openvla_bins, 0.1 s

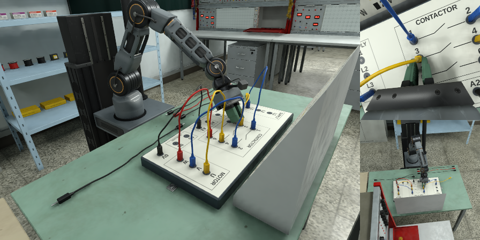R 202 -8 804, 41 91 -2, -77 33 -55, 12. Base. Camera 431, -5 -89 -46

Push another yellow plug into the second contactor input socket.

128 128 128 128 128 128 59 128 128 128
